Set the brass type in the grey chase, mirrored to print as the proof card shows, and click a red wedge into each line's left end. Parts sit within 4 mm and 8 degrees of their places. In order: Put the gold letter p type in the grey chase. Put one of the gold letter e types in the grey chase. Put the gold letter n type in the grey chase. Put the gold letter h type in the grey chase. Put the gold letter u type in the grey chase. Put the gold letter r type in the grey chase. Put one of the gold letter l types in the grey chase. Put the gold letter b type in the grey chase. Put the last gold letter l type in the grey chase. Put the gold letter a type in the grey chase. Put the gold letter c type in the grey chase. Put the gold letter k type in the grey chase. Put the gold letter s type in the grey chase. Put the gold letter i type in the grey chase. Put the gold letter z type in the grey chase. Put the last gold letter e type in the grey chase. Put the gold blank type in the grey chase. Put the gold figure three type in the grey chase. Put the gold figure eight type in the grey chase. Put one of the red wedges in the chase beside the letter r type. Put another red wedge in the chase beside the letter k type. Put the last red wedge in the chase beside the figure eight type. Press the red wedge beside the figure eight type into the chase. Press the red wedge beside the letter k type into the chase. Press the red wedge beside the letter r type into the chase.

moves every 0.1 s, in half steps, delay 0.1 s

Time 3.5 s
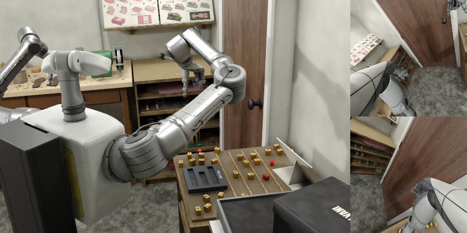C524 R509639632500600500563500578074t509490633i516612634m507547582r489543576e537603537 L365627650500600500437500422104t509510633i525388635m506387635r489387631e299638594

Rm500500498r500501495
hold
hold
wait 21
R497514484500494500500t501505501i500492502
R492532471500488500500t501508501i500488502
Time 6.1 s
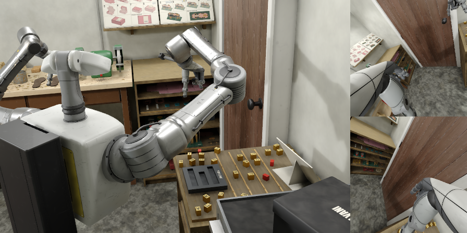C524 R508640631500600500562500579072t509491633i516611634m507547580r489544572e538603537 L365627650500600500437500422104t509510633i525388635m506387635r489387631e299638594

R488550459500484500500t502510500i500486501
R486562450500480500500t502510500i500488500
R483570442500476502500t502510500i500490500
R483574440500474502500t502510500i500490500
R481576441500474500500t502511500i500490500
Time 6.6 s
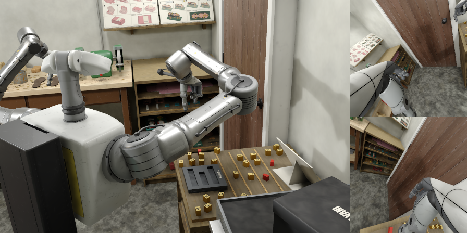C524 R504658618500600501545499589046t511507634i516590636m507547580r489544572e549613527 L365627650500600500437500422104t509510633i525388635m506387635r489387631e299638594

R481576441498474500500t502511500i500489500
R481574441498474502500t502510500i500489500
R483574440498474502500t501509500i500489500
R483574440498474500500t501508500i500494500e525554463 Le500496500
R481572441500474500500t501507500i500495499
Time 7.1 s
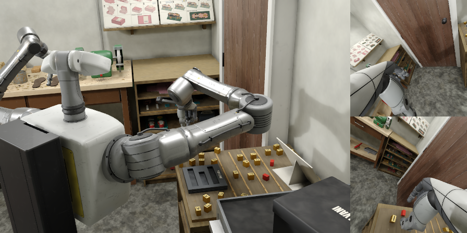C524 R499677604500600500524500597024t514521634i516576636m507547580r489544572e557626517 L365627650500600500437500422104t509510633i525388635m506387635r489387631e299638594

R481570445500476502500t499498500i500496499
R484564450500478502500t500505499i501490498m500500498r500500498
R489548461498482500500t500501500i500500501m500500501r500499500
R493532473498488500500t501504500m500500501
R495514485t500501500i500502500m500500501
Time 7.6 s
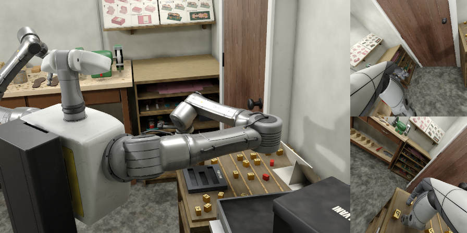C524 R495693592500600500504500600016t515526634i517570635m507547580r489543571e560635509 L365627650500600500437500422104t509510633i525388635m506387635r489387631e299638594

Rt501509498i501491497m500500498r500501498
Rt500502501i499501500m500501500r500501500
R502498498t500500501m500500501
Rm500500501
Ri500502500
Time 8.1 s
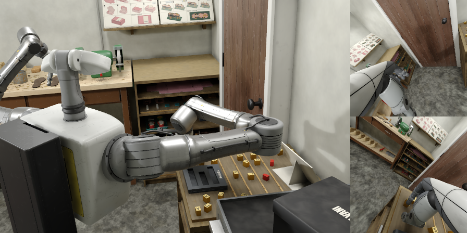C524 R495694591500600500503500600015t515529634i516572635m507547580r489544572e561636509 L365627650500600500437500422104t509510633i525388635m506387635r489387631e299638594

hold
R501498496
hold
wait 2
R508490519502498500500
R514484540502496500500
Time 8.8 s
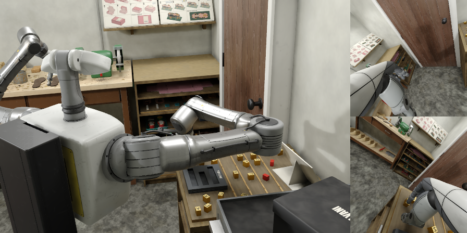C524 R496693594500600500502500600015t515529634i517573635m507547580r489544572e560635509 L365627650500600500437500422104t509510633i525388635m506387635r489387631e299638594

R514494544
R513512536500496500500
R504530520
R494540503
R493534497
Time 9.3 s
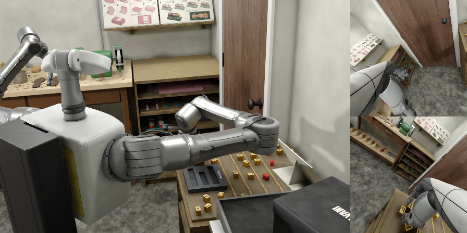C524 R497699601500600500500500600015t515529634i517573635m507547580r489544572e558638513 L365627650500600500437500422104t509510633i525388635m506387635r489387631e299638594

R497522496t501503500i500499500
Rt501506500i500496500
hold
Rt501505500i500496500
Rt500500499i500495500
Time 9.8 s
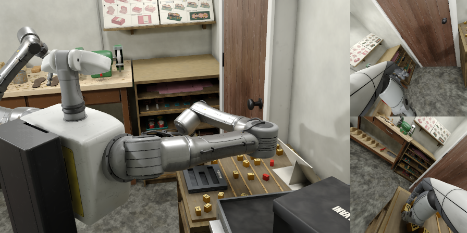C524 R497702601500600500500500600009t516534635i517570636m507547580r489544572e558640513 L365627650500600500437500422104t509510633i525388635m506387635r489387631e299638594

Rt500505499i500495499r500500499
Rt501513496i502488496m500500497r500500497
Rt502522493i503482493
R500496498t502522492i503481493m500500496r500500497
R500476498t502522492i503481493m500500497r500500497
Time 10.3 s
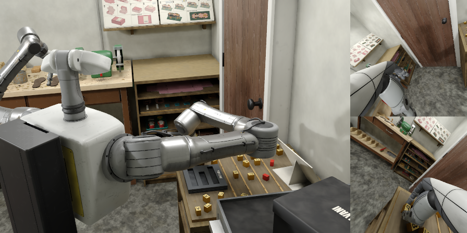C524 R497701601500600500500500600006t516535634i517567635m507547577r489544569e558640513 L365627650500600500437500422104t509510633i525388635m506387635r489387631e299638594

R503454493502504500500t502521493m500500497r500500497
R512444477502516500500t502521493m500500497r500500497
R522448457504532499500t502521493m500500497r500501497
R536464432506554499500t502521493m500500497r500501497
R548478411508570499500t502521493m500500497r500501497
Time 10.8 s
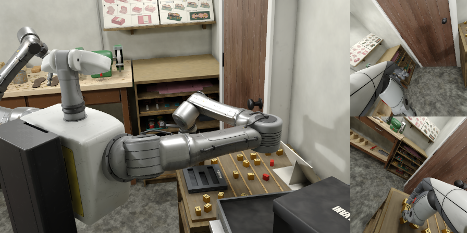C524 R502690593501600503524497597006t516535634i517567635m507547572r489545564e561633508 L365627650500600500437500422104t509510633i525388635m506387635r489387631e299638594

R555490402509578496500t502521493m500500497r500501497
R557498402507580495500t502521493m500500497
R555500402505582493500t502521493m500501497r500501498
R553500404504580491500t502521493e498472511
R552504407502578489500t502521493e492440522
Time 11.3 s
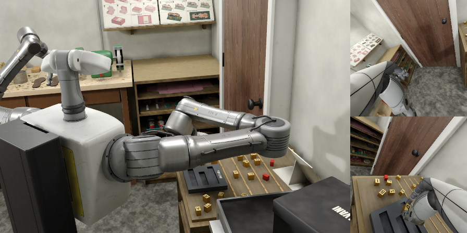C524 R517689567509599508582488556007t516535634i517567635m507548568r489546560e564631502 L365627650500600500437500422104t509510633i525388635m506387635r489387631e299638594

R548508411500574490500t501521493e490440524
R538512432499558492500t501521493e488462523
R526514454499538494500t501521493e493478516
R514510477497520496500t501521493e494488513
R504502491t501521493
